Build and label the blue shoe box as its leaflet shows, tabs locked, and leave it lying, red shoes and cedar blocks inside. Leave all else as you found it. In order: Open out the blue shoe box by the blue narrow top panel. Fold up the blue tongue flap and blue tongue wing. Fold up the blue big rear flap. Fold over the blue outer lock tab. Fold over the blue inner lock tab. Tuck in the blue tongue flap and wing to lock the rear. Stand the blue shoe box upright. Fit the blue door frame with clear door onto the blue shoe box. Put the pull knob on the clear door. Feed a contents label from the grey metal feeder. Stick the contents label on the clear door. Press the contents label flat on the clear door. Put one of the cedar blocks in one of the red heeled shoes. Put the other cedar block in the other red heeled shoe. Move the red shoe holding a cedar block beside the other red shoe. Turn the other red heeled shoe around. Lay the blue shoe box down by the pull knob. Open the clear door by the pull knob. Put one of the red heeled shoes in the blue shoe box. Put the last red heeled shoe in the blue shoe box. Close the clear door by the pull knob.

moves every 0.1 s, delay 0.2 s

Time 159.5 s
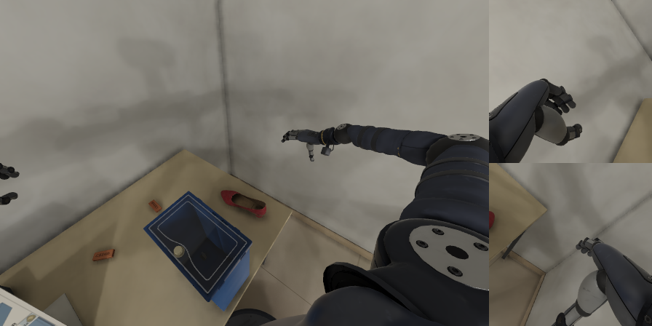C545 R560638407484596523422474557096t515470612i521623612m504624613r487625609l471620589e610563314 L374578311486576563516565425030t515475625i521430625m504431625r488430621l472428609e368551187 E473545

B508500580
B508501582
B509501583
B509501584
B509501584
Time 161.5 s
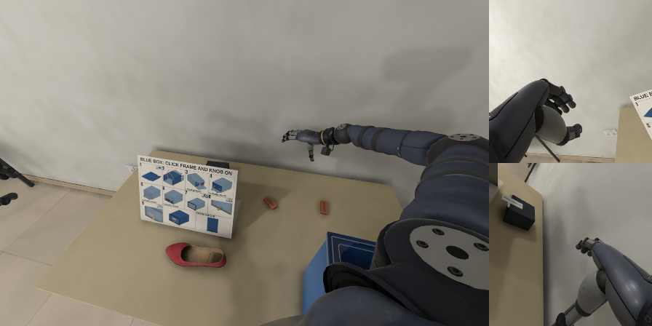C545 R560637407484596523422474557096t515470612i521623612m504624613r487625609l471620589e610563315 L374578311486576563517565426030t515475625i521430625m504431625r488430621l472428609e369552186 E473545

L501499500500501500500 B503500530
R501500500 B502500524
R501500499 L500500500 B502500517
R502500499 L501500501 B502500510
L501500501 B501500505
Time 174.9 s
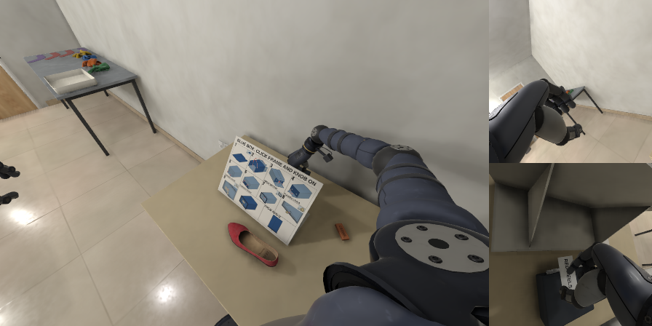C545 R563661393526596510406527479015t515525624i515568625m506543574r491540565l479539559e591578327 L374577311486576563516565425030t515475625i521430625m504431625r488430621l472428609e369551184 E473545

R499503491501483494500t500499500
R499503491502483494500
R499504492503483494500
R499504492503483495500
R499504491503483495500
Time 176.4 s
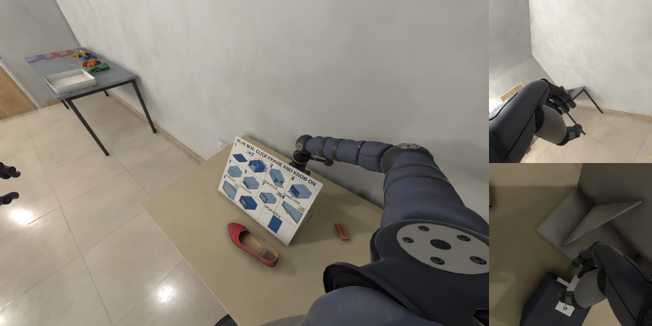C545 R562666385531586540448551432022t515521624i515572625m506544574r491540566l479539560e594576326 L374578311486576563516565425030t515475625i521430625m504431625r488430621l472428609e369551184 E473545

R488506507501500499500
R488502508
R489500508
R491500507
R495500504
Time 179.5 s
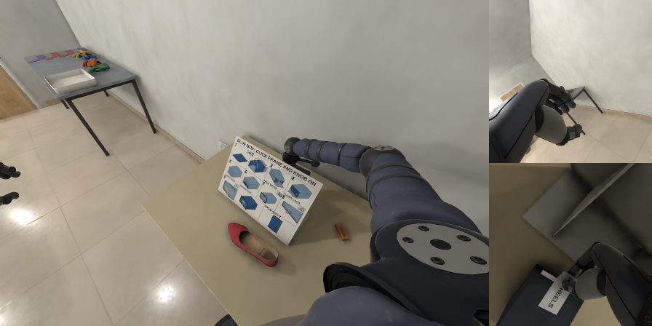C545 R554670390534584544449555434000t515539624i517551625m506544569r490540561l479539555e585581330 L374578311486576563516565425030t515475625i521430625m504431625r488430621l472428609e369551184 E473545

R501498500m500500497l500501498
R501495501m500500497r500501498l500501498
R501492501t502516494i502489495m500501498
R502488502
R503486503m500501499r499501499l500501499
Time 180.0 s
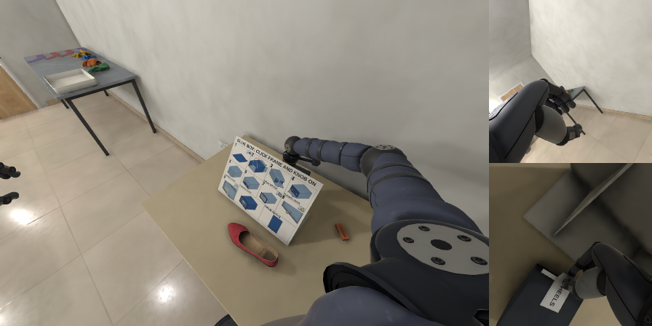C545 R554669390534584543449555433000t515540624i517551625m506544564r490541557l478541552e585580329 L374578311486576563516565425030t515475625i521430625m504431625r488430621l472428609e369551184 E473545

R503484503
R503482505
R504480506t503514495r500501499
R504476505
R504475504e506488500
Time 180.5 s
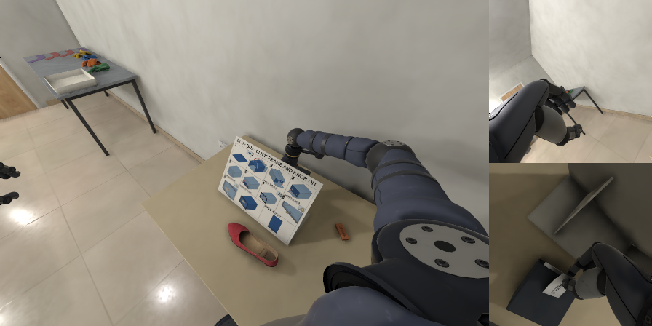C545 R556660393533584543449555434000t515541624i517551625m506545563r490542556l478542551e587577329 L374578311486576563516565425030t515475625i521430625m504431625r488430621l472428609e369551184 E473545

R503476503e505487501
R501483502
R500492501
hold
hold
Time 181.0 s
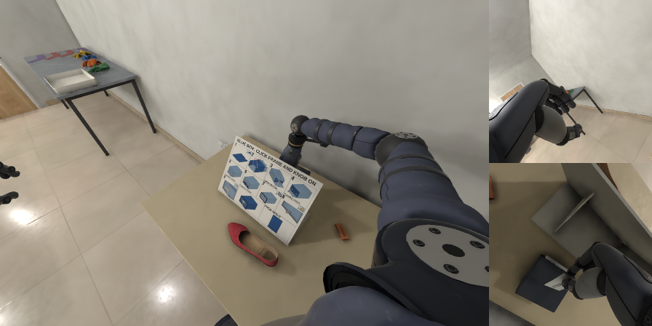C545 R557648394533584543449555434000t515541624i517551625m506545563r490543556l478542551e590571330 L374577311486576563516565425030t515475625i521430625m504431625r488430621l472428609e369551184 E473545

R507486498
R513471495
R516465495
R513466495500501500500
R498469498500508500500
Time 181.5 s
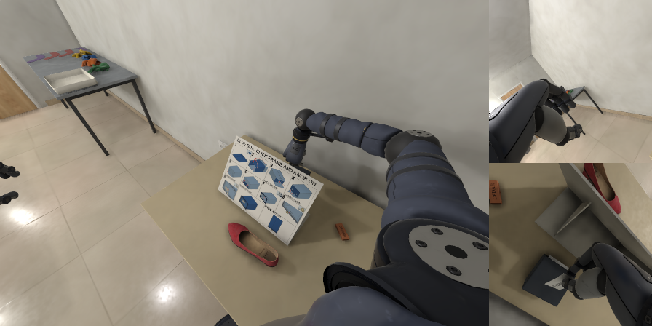C545 R561640393533584543449555434000t515541624i517551625m506545563r490543556l478542551e594568328 L374577311486576563516565425030t515475625i521430625m504431625r488430621l472428609e369551184 E473545

R483472501500515500500
R476473503500518500500
R476473502500518499500
R477472502501518499500t504515495i501489496
R477472502501518499500
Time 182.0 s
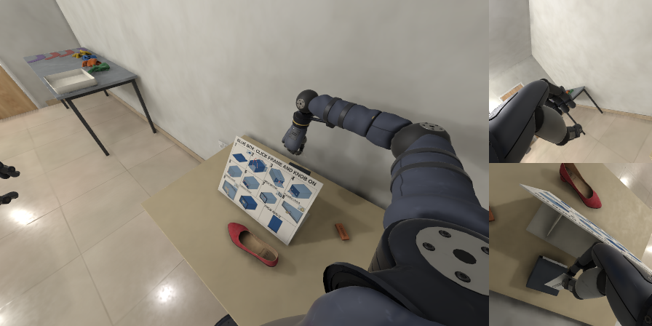C545 R556624393542584535436555447000t515541624i517551625m506545563r490543556l478542551e595563328 L374578311486576563516565425030t515475625i521430625m504431625r488430621l472428609e369551184 E473545

R477474501501518499500e485491510
R476475500501518500500e486490509
R474475498500519500500e485490509
R474476496500519499500
R473478494501518499500
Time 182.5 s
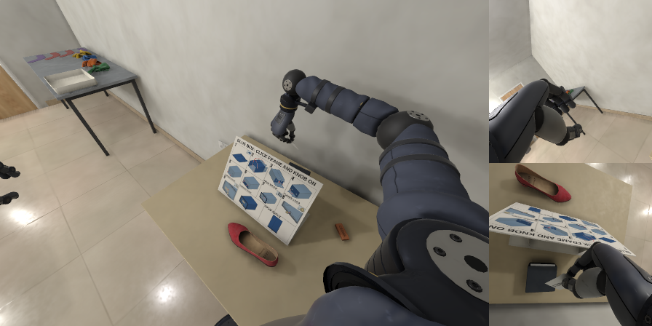C545 R544609392553583520422556473000t515541624i517551625m506545563r490543556l478542551e587559333 L374578311486576563516565425030t515475625i521430625m504431625r488430621l472428609e369551184 E473545

R472480492501518499500
R472482490500518499500
R472484489500518500500
R472485488500518500500
R472486486500518499500
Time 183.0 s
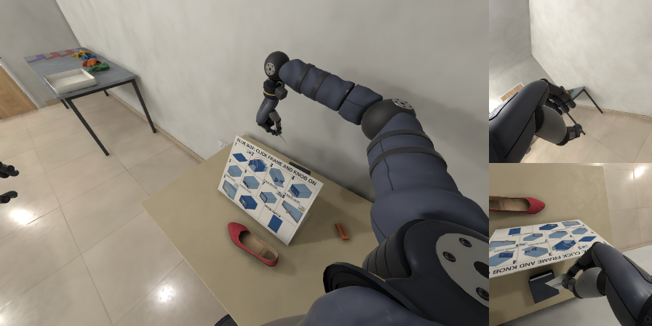C545 R528597388558582501418558501000t515541624i517551625m506545563r490543556l478542551e578555338 L374577311486576563516565425030t515475625i521430625m504431625r488430621l472428609e369551184 E473545

R471487485500518499500
R471487486500519499500
R472487486500519499500
R472488486500518499500
R472488486500518500500e482491504
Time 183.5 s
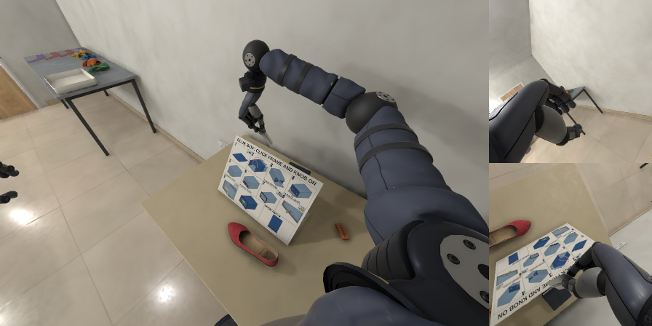C545 R512589379556581481425559530000t515541624i517551625m506545563r490543556l478542551e569552341 L374577311486576563516565425030t515475625i521430625m504431625r488430621l472428609e369551184 E473545

R472487486500518500500
R472487485499518499500
R472487485499519499500e480488502
R472487486500519500500e483484501
R473487486500518500500e481485501
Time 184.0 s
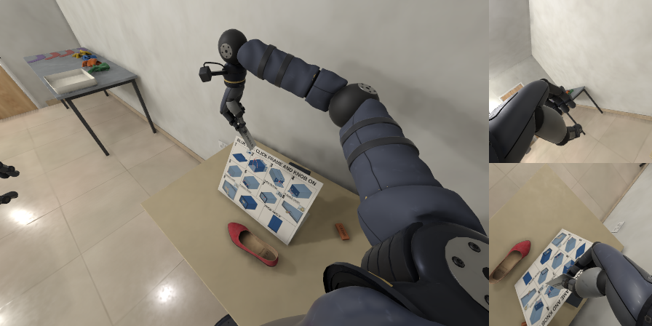C545 R496583371547580462440560553000t515541624i517551625m506545563r490543556l478542551e559549342 L374577311486576563516565425030t515475625i521430625m504431625r488430621l472428609e369551184 E473545

R473487485499518499500e481483499
R473487485499518499500e481483498
R473487486500518500500e482487498
R473487486500518500500e481490498
R473487485499519499500e480485496
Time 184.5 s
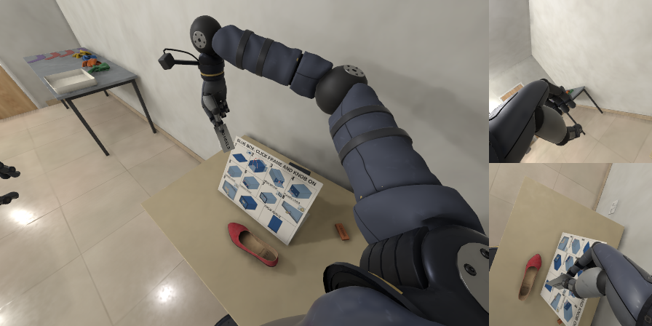C545 R481576362532579448463561570000t515541624i517551625m506545563r490543556l478542551e549540342 L374578311486576563516565425030t515475625i521430625m504431625r488430621l472428609e369551184 E473545

R475488486499517499500e481484495
R485493491499510500500e489490497
R495498497
R500500500500501501500
hold
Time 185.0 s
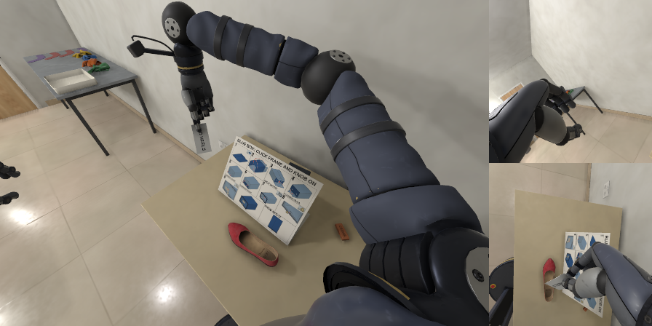C545 R469571356518578440483562576000t516541624i517551625m506545563r490543556l478542551e540533341 L374578311486576563516565425030t515475625i521430625m504431625r488430621l472428609e369551184 E473545

R501500501500500500500
hold
R500500499
hold
Rt505514494i502489495
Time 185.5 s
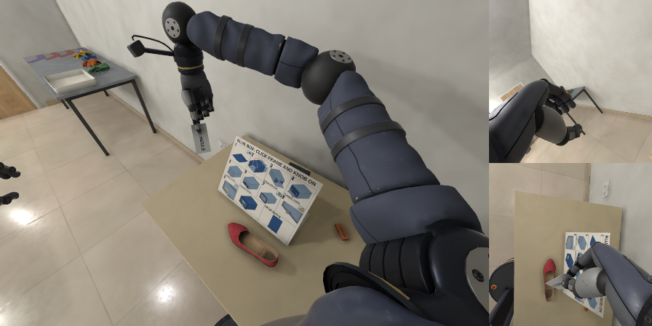C545 R468571356518578440483562576000t516541624i517551625m506545563r490543556l478542551e539533340 L374578311486576563516565425030t515475625i521430625m504431625r488430621l472428609e369551184 E473545

B498500495
B495500487
B491500477
R502499499 L502499500 B487500468
R503499499 L503498500 B483501459
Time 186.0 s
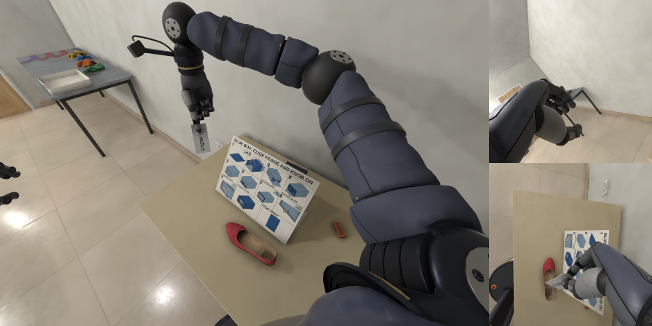C545 R469571356518578440483562576000t516541624i517551625m506545563r490543556l478542551e540533340 L374578311486576563516565425030t515475625i521430625m504431625r488430621l472428609e370551184 E473545

R503499500 B480501451
L502499500 B478501445
B475501440
B472502433
R501499498 L501499499 B470502428
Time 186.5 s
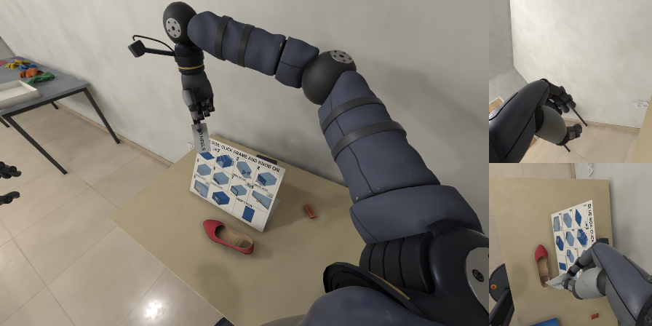C545 R469571356518578440483562576000t516541624i517551625m506545563r490543556l478542551e540533340 L374578312486576563516565425030t515475625i521430625m504431625r488430621l472428609e369551184 E473545

B469502425
R502499499 B468502423
B468503420
B468503420
L500500500 B468503422
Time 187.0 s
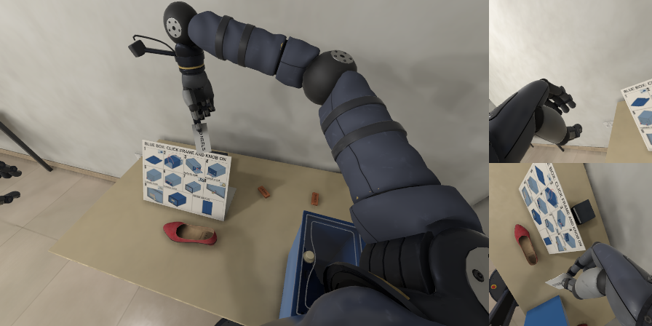C545 R469571356517578440483562576000t516541624i517551625m506545563r490543556l478542551e535533343 L374578312486576563516565425030t515475625i521430625m504431625r488430621l472428609e369551181 E473545

B468503425
B469502427
B471502431
B473502434
B475502439
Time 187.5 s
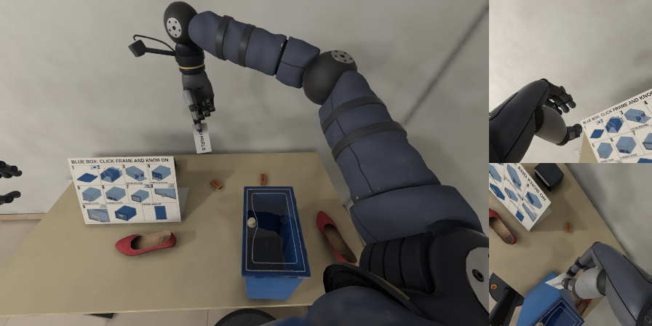C545 R469571356517578440483562576000t516541624i517551625m506545563r490543556l478542551e536533343 L374578312486576563516565425030t515475625i521430625m504431625r488430621l472428609e369551182 E473545

L499501500 B478502448
R499500500 B481501455
R498500500 L498500499 B484501463
L498500499 B488501470
R498501500 B492501478
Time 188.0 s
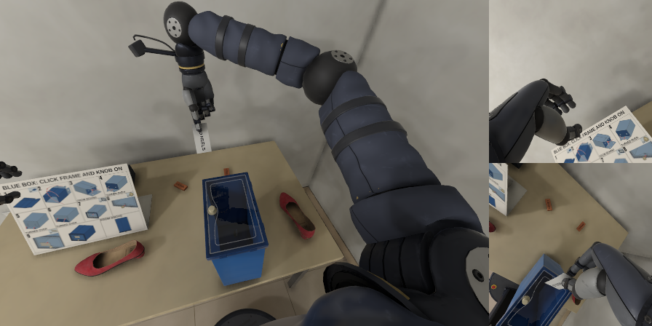C545 R469571356517578440483562576000t516541624i517551625m506545563r490543556l478542551e538533342 L374578312486576563516565425030t515475625i521430625m504431625r488430621l472428609e368551183 E473545

L499501500 B495501487
R498501501 L498501500 B496501495
B488501500
B473501503
B459500508
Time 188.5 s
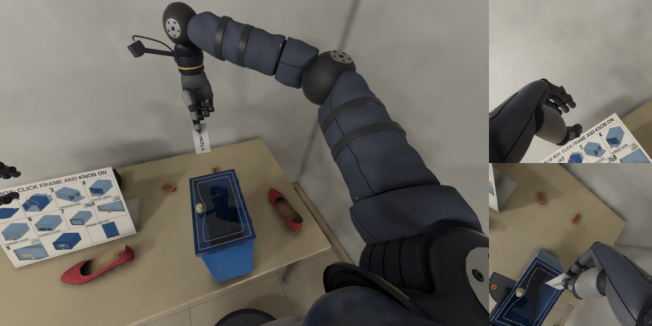C545 R468571356518578440483562576000t516541624i517551625m506545563r490543556l478542551e539533340 L374578311486576563516564425030t515475625i521430625m504431625r488430621l472428609e369551184 E473545

B450500511
B447500510
B449500510
B457499510
L497504507 B470500508
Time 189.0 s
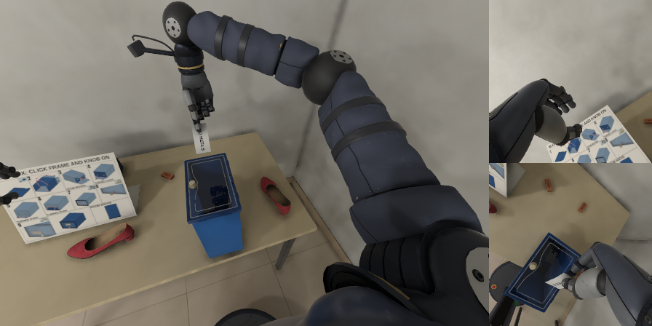C545 R468570356517579441483562577000t516541624i517551625m506545563r490543556l478542551e538534344 L374577312486576564516565426030t515475625i521430625m504431625r488430621l472428609e367552188 E473545

B487500504
hold
hold
hold
hold
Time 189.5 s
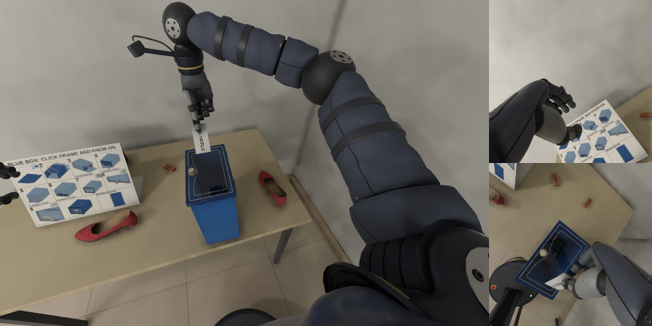C545 R468571356518578440483562577000t516541624i517551625m506545563r490543556l478542551e540534340 L374578311486576563516565425030t515475625i521430625m504431625r488430621l472428609e369551184 E473545

R502498497
hold
hold
hold
hold
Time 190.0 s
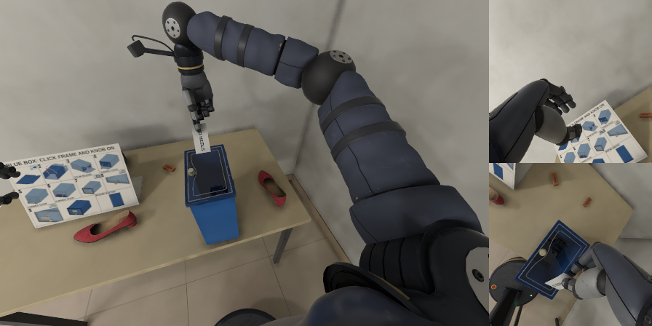C545 R468571356518578440483562577000t516541624i517551625m506545563r490543556l478542551e539534341 L374578311486576563516565425030t515475625i521430625m504431625r488430621l472428609e369551184 E473545

hold
R501503499e500504500 L501503499e500504500
R500511499e500511500 L501511500e500511500
R500519500e500518500 L500519500e500518500
R500524501e501523500 L499524501e500522500
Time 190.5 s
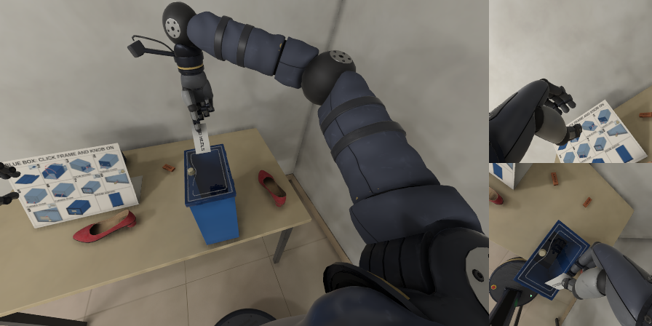C545 R468571356517578440483562577000t516541624i517551625m506545563r490543556l478542551e539533341 L374578311486576563516565425030t515475625i521430625m504431625r488430621l472428609e369551184 E473545

R500526501e501525501 L500526501e500523500
R500523500e500522501 L500523500e500521500
R500519499i502490496e500518500 L500519499e500518500
R501515499e500516499 L500514499e500517500
R501508500e499512499 L501508500e500515500
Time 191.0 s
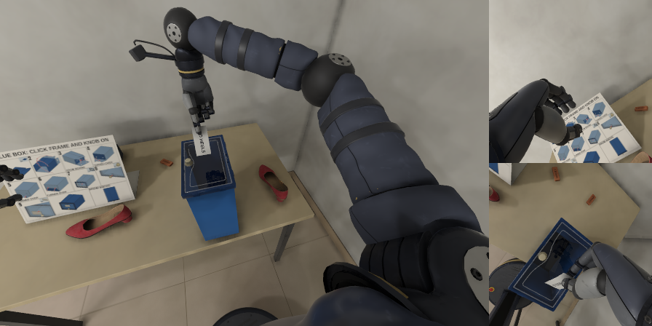C545 R468573356518578440483562576000t516541624i517551625m506545563r490543556l478542551e540534341 L374580311486576563516565425030t515475625i521430625m504431625r488430621l472428609e369551184 E473545

R500502500
hold
hold
hold
hold
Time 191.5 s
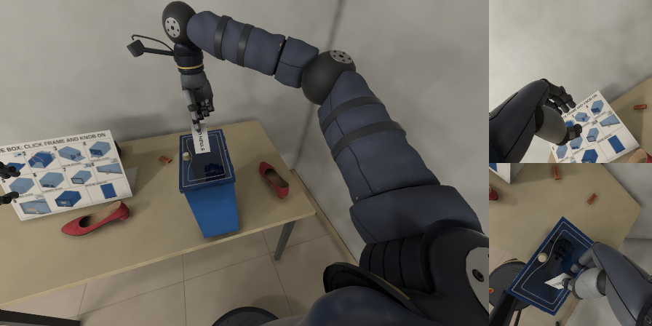C545 R468571355518578440483562576000t516541624i517551625m506545563r490543556l478542551e540533340 L374578311486576563516565425030t515475625i521430625m504431625r488430621l472428609e369552184 E473545

hold
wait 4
R501506499502502499500
R501513497505503497500
R502516497506503496500
R502515497505503496500
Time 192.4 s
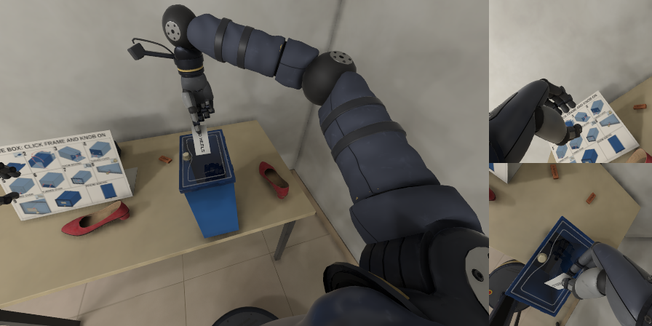C545 R469573355517579442485561578000t516541624i517551625m506545563r490543556l478542551e540534341 L374578311486576563516565425030t515475625i521430625m504431625r488430621l472428609e369552184 E473545

R501512498503502498500
R500510500
R499510504 L500500500
R498510508
R498511509
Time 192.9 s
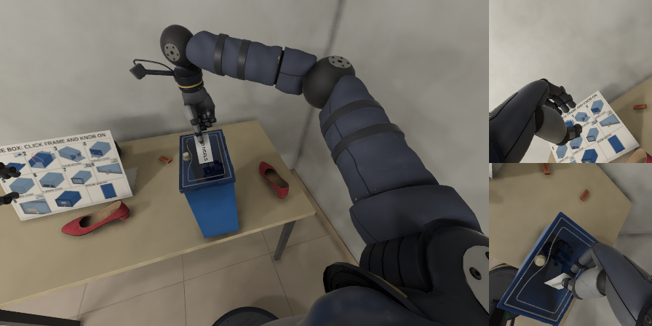C545 R469580355519582446490556582000t516541624i517551625m506545563r490543556l478542551e541536341 L374578311486576563516565425030t515475625i521430625m504431625r488430621l472428609e369552184 E473545

R498513507
R499512506
R500510504
R500508503
R500505502
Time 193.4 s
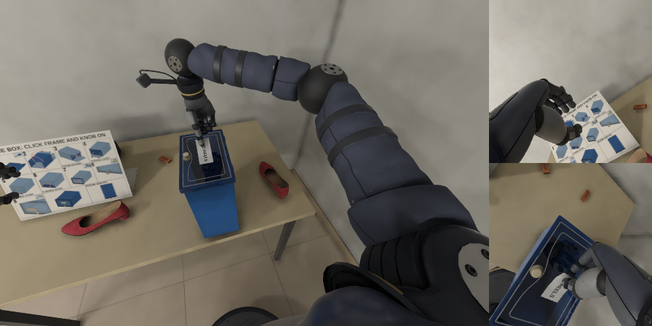C545 R468586359519582446490556582000t516541624i517551625m506545563r490543556l478542551e539539342 L374578311486576563516565425030t515475625i521430625m504431625r488430621l472428609e369552184 E473545

hold
hold
R500500500
hold
R500500499501500500500t504511496i501492497
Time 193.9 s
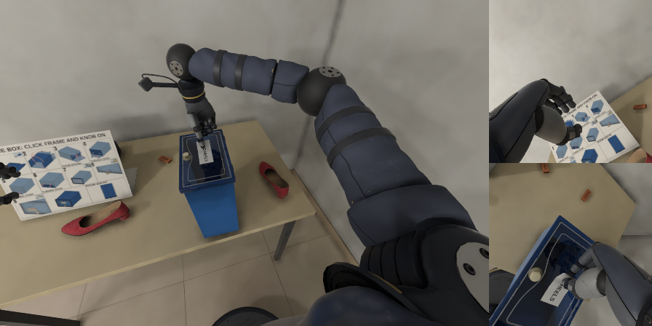C545 R468588359519582446490556582000t516541624i517552625m506545563r490543556l478542551e539541342 L374578311486576563516565425030t515475625i521430625m504431625r488430621l472428609e369552184 E473545

R501498495507499502500t501504499i500497499
R501496491513498504500t500499500i500501500e517489499
R502496490515498505500t500498500i500502500e519490499
R503498492516498505500t500497500i500503500
R502500493516498506500t501496500i500504500
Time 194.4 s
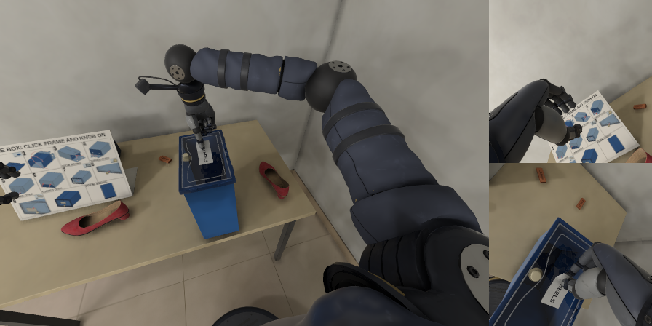C545 R468587357516589458487544589000t516540624i517553625m506545563r490543556l478542551e543538342 L374578311486576563516565425030t515475625i521430625m504431625r488430621l472428609e369551184 E473545

R502501494515498506500t500488500i499514500m500499505r500500503l501498503
R502501495515498505500t499480500i498525499m500499504r500499504l501497504
R502501494516498505500t499475500i498535497m500499507r500498507l500499504
R502503494516498505500t499474500i499539495m500499507r500499504l500499502
R502505494515498505500t500482500i500532495m500500506r500500504l500500502
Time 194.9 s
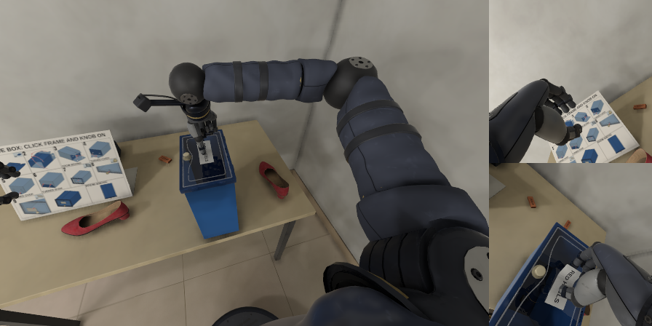C545 R469588355508599487480514597019t516524624i516572625m506544567r490542559l479540554e551536341 L374578311486576563516565425030t515475625i521430625m504431625r488430621l472428609e369552184 E473545

R502506495515498505500t500490500i500519496r500500502e505498499
R502506496514498505500i500507499m500500502r500500502l500500502e505500500
R501504498509499503500i500496502r500500502
R501506501i500485505l501500502
R500507504i500484505r500499501
